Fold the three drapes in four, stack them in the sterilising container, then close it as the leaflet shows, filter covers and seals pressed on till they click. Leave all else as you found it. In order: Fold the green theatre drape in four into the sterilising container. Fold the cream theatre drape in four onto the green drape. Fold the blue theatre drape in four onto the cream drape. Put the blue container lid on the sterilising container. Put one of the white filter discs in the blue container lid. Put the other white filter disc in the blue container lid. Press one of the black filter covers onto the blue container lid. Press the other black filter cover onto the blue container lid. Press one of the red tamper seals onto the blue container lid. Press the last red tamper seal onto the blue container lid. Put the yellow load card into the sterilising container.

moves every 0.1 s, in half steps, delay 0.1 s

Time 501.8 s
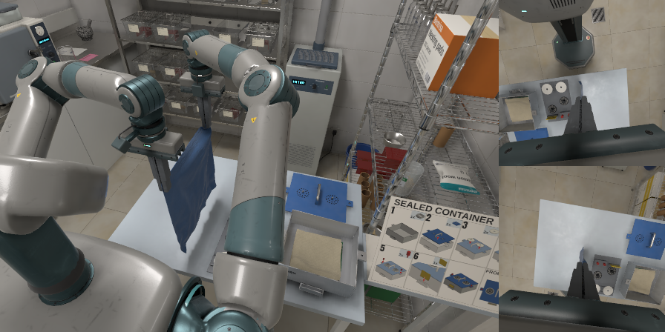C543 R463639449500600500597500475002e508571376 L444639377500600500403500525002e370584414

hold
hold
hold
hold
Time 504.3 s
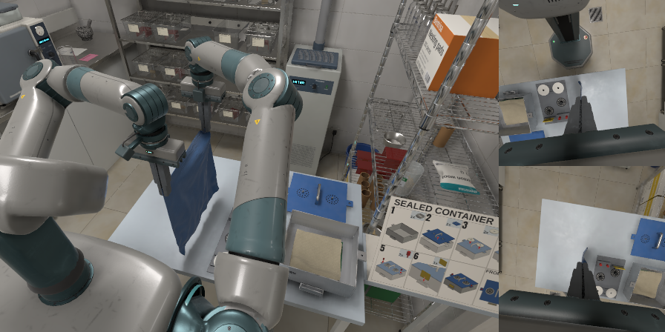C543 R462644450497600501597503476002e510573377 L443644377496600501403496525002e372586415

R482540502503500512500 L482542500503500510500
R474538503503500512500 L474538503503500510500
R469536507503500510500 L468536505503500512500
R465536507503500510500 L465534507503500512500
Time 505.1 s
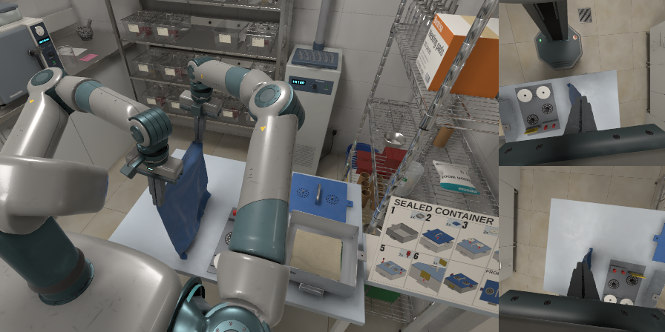C543 R454656452486599503596514475002e513581380 L435656379486599504404485525002e371592417

R451524511503500512500 L451524509503500512500
R447520511503500512500 L447522509503500512500e466502497
R447522511503500512500 L447522511503500512500e463486492
R447520511505500510500 L447520511503500512500e459484492
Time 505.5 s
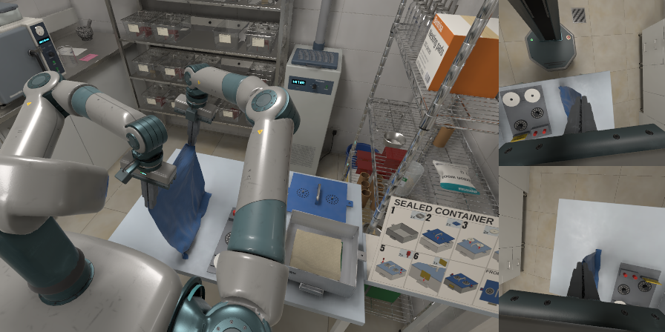C543 R446661454479598505595522476002e511585382 L427662381480598506405479524002e367594417

R449520511505502510500 L447520511503500512500
R449520511505502512500 L447520509503500512500
R451524511503500512500 L451522509503500510500
R455526510503500510500 L455526508503500510500
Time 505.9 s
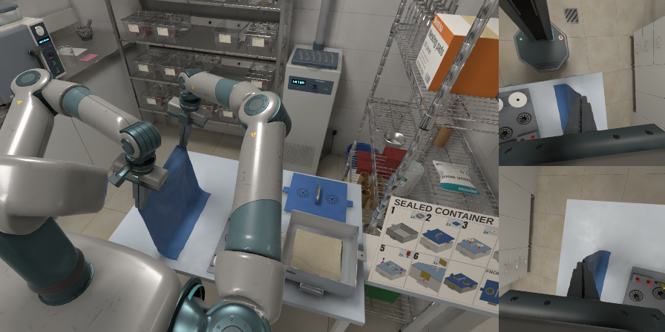C543 R437665456474596507593527476002e507589384 L418665383474596507407473524002e361593416

R457526510503500510500 L457528508503500510500e474506497
R459526508505500510500 L459528508501500510500e475492492
R459526508505500510500 L459526508503500510500e475494494
R459526508503500510500 L459526508503500510500e476504496
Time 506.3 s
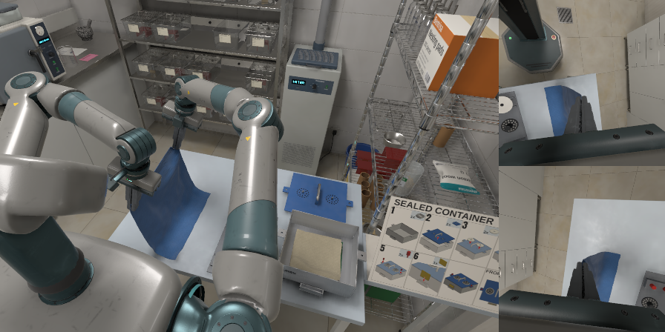C543 R430669458469595507592532476002e503594386 L412669385470595508408468524002e357594415

R459526508503500510500 L459526508503500510500
R459526510503500510500 L459526508503500510500
R459528508503500510500 L459526508503500508500
R459528508505502510500 L459526508503500508500
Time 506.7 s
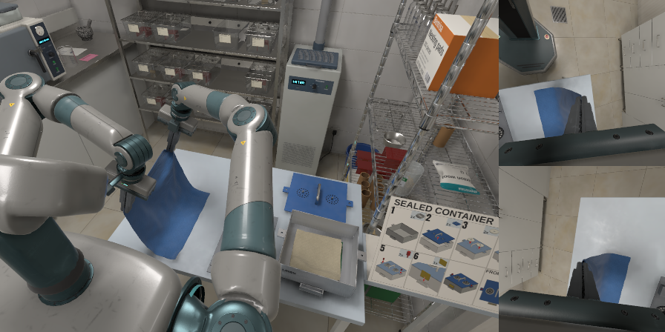C543 R423674460464593509590537477002e500599387 L404674387464593510410463523002e353595415

R461530508503502508500 L460528506503500508500e478510496
R461530508503502508500 L460532506501500508500e483500494
R463532508503500508500 L462532506501500508500e485496493
R463532508503500508500 L463534508501500508500e482510496
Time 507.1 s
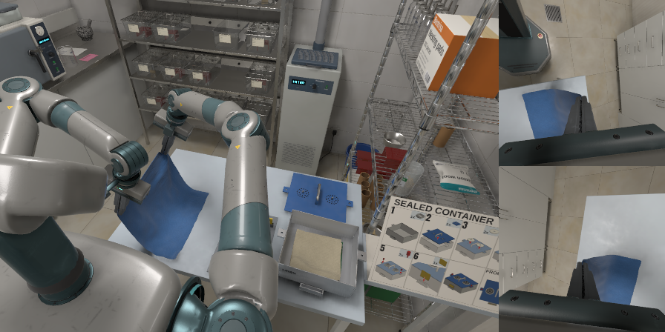C543 R417678461460591510588541477002e496604388 L398678389461591511411460523002e350597414

R463534508505500508500 L463534508503500508500e482524498
R463534508505500508500 L463534508503500508500
R463534508503500508500 L462534506503500508500
R462532506503500508500 L462532506503500508500
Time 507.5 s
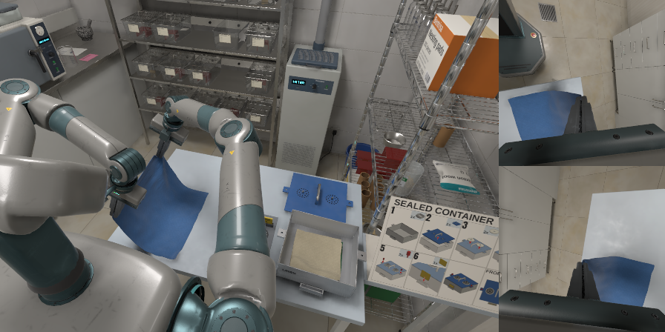C543 R410685463456589511586545478002e492610389 L391685390457589511413455523002e347599414

R462532506503500508500 L462532506503500508500
R467530507503502508500 L464532505503500508500
R476522502 L474524503
R488512501502502504500
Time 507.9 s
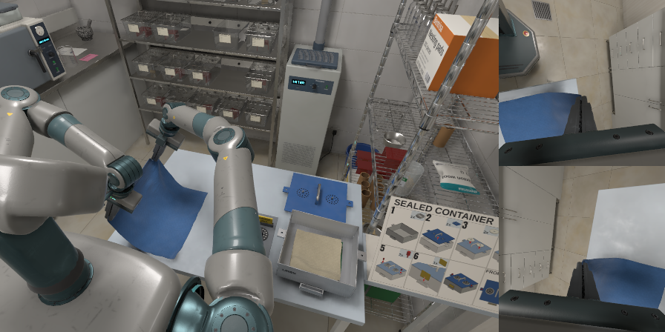C543 R403690465453587512585549478002e487617389 L385691392453588512415452522002e343604414

hold
hold
hold
hold
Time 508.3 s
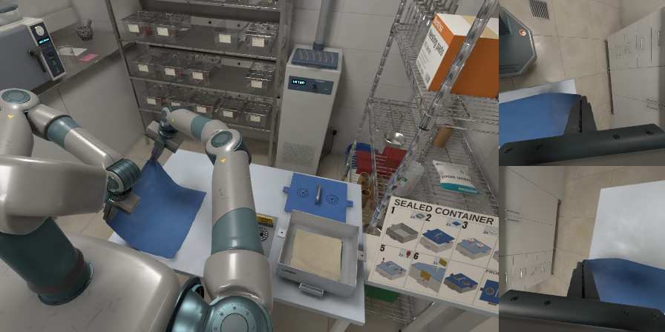C543 R402692465451586513584550478002e486619389 L383692392452587513416450522002e342605414

hold
hold
R515504492 L516504494500498502500
R529512489502500502500 L531512489500498504500
R543518488502500504500 L543520486
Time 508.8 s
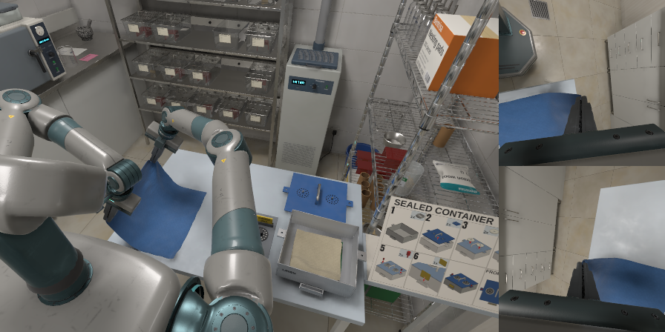C543 R402693465452587513584550478002e486619389 L384693392452587513416450521002e343605414

R549520487e551508503 L549522485500500504500
R549522485500498504500e546508502 L547522485500500504500
R545522484500498504500e548512499 L545522486500500504500
R545522484500500504500e548512499 L543522486502500504500
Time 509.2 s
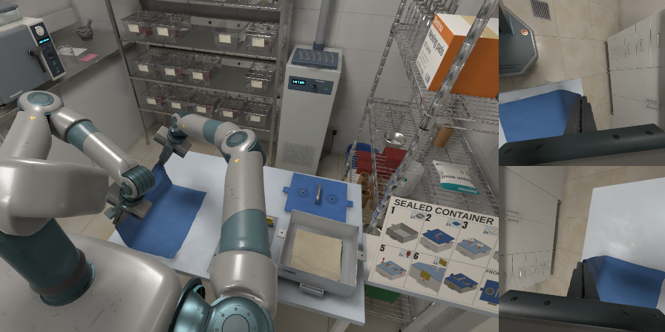C543 R409696463450586513583552479002e495619390 L390696391450586513417448521002e354609417

R545522484502500504500 L545524486502500504500
R545522486502500504500 L545524486502500504500
R543522488502500504500 L543522486500500504500
R541524488500500504500 L541524486500500504500
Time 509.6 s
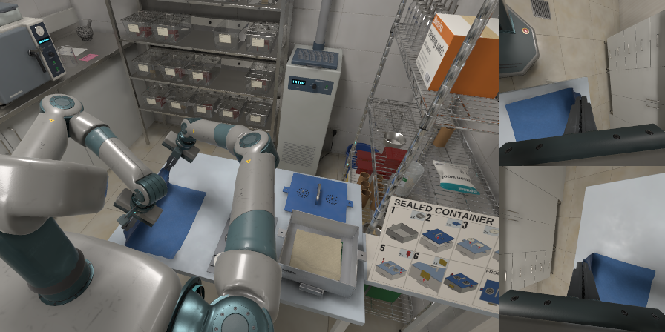C543 R416700461448584514582554479002e504619389 L398701389448584513418446521002e365612420

R539526486500500504500 L539524486
R541526486 L539526486500500504500
R541526486502500504500 L541526486
R541524488 L541524486502500504500
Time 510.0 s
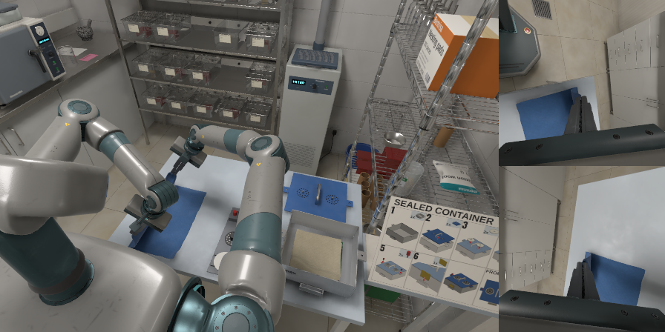C543 R422704460447583514581555479002e511622388 L403704387446583513419445521002e375616421

R539524488502500504500 L539524486
R539522488500500504500 L539524486502500504500
R539524486500500504500 L539526488
R537526486500500504500 L537528488500500504500
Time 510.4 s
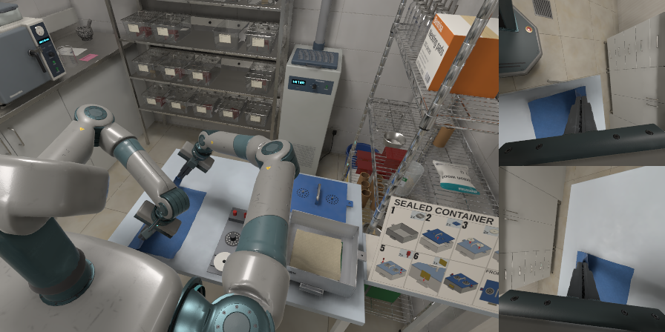C543 R429709458445582514580557480002e517624387 L410709385444582514421443520002e384621421

R535530489 L535530489
R533530491502500504500 L533530489500500504500
R531532489 L531532489
R531532489502500504500 L531532489
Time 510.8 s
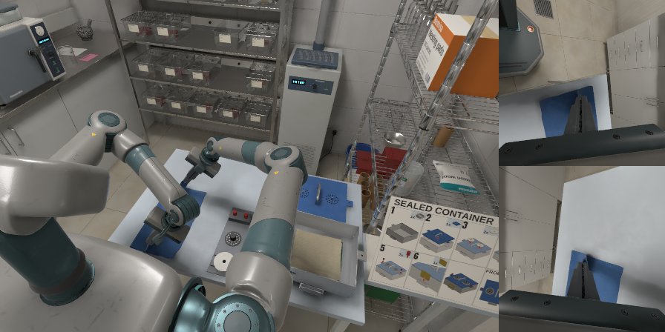C543 R434714457443581514579559480002e523628386 L416714384443581514422441520002e391625420

R533532489 L531532489502500502500
R531530489500500504500 L531532489502500504500
R531532489 L531532489
R531532491500500504500 L531532489500500504500
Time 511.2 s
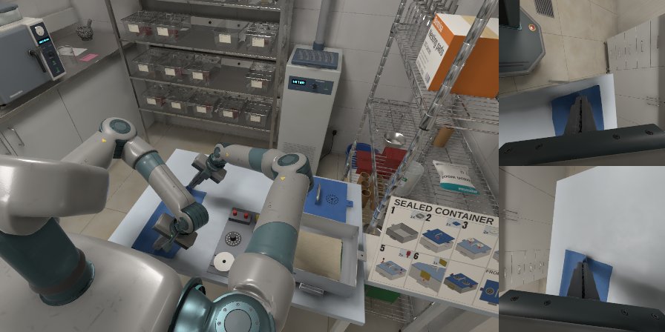C543 R440719455442580515578560481002e528632384 L421719383441580515423439519002e398630419

R529530491 L529530489
R521522492 L521522492
R512510495502502502500
hold
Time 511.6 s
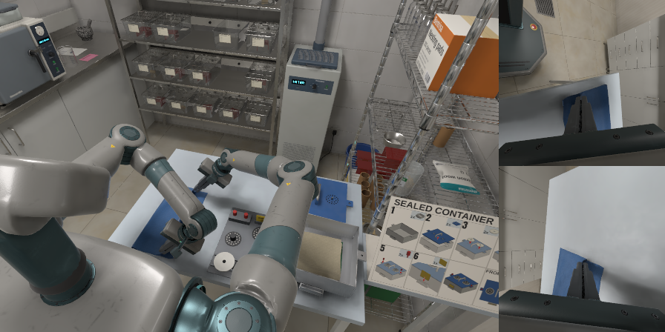C543 R444724454441579515577561481002e532637382 L425724382440579515424438519002e404635417

hold
R500498498500500500500
hold
hold
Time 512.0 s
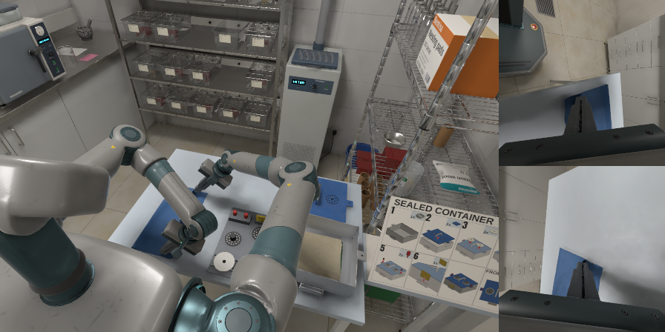C543 R444724454440579515576562481002e532637381 L425724381440579515424438519002e405636417

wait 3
R498498498 L498498500
R496498500
hold
hold
R500498498
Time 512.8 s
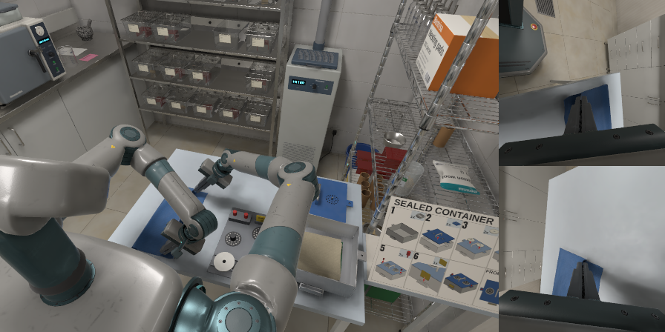C543 R444724454440579515576561481002e532638382 L425724382440579515424438519002e404635417

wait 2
R508500495 L500500498
R516500494 L502502496
R521502492 L504504496
R523502492
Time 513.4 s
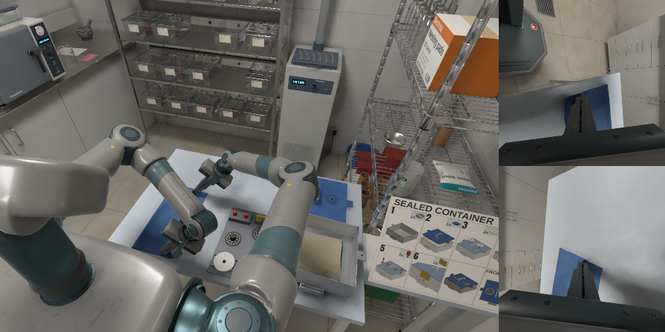C543 R445725454440579515576561481002e533638381 L425724382440579515424438519002e404636417

R517502492
L502500498
hold
hold
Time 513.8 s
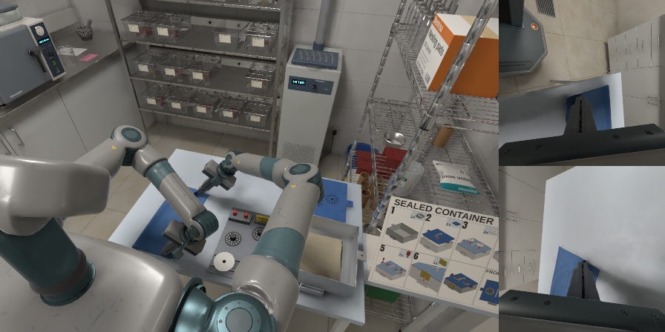C543 R448725453440579515576562481002e535638380 L426725381440579515424438519002e405636417

hold
hold
hold
R500496498500500500518 L498498498500500500518
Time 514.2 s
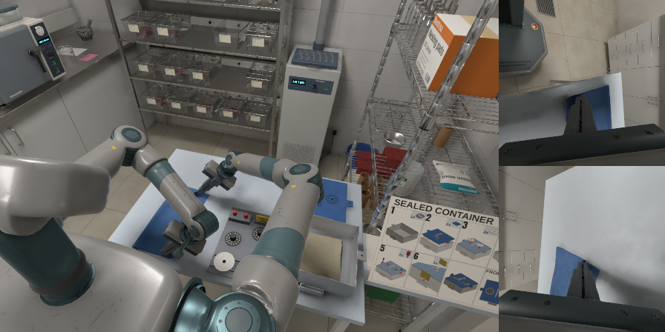C543 R448725453440579515576561481002e535638380 L426725381440579515424438519002e405636417

hold
hold
R498498498
hold
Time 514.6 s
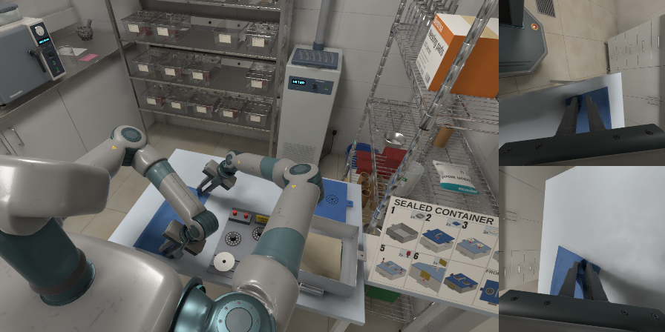C543 R448725453440579515576562480020e535638380 L426725381440579515424438520020e405636417

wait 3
R510486495 L508486495e516484496
R519474492 L517472492e530462495
R529462489 L525460492e540440494
R533458487 L527456491e539442492
